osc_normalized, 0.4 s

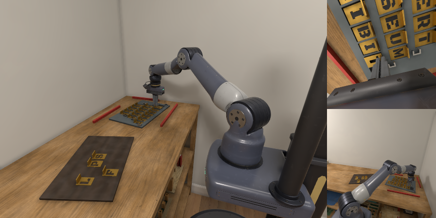R 566 -412 36, 0 0 -100, 99 -14 0, 2. Base. Camera 162 636 468, 29 -88 -39, -95 -32 1

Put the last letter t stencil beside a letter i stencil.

[-0.001, -0.001, -0.050, 0.000, 0.000, 0.000, 1.00, 0.000, 0.000, 0.000]
